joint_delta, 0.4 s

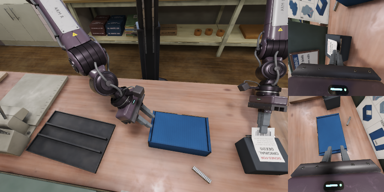R joints 83 33 -109 68 -31 20 67, 645 -100 947, 25 56 -79, 92 -40 0, 28. L joints 75 42 -120 62 3 -1 15, 723 293 901, 75 -24 -61, -60 11 -79, 0. Torso joints 831. Base. Camera 869 -117 1390, -60 2 -80, 12 99 -7

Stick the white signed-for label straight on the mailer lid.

R500501500501501499500500 L606556495626425459507500 B500500500
